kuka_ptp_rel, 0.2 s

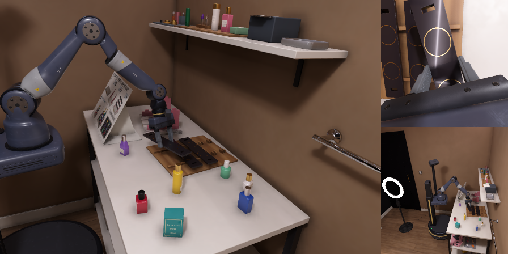R joints 18 50 79 -23 44 77, 551 -224 79, 6 -31 -95, -98 -20 0, 55. Torso joints 499. Base. Camera 8 -1103 605, 56 73 -40, 81 -58 7

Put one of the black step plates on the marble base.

PTP_REL {A1 -1.09, A2 -4.02, A3 3.55, A4 2.84, A5 -3.76, A6 -16.08}
GRIP(46.0)
